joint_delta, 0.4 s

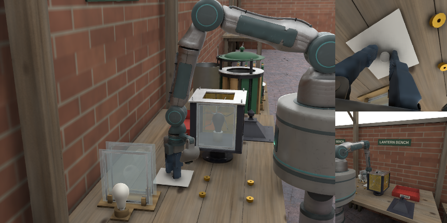R joints -10 67 102 0 11 -43, 527 91 25, 1 0 -100, -80 59 0, 34. Torso joints 327. Base. Camera 81 1335 684, 34 -89 -29, -93 -36 -1

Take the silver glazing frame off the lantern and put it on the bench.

R505395557499548500527 B500500500
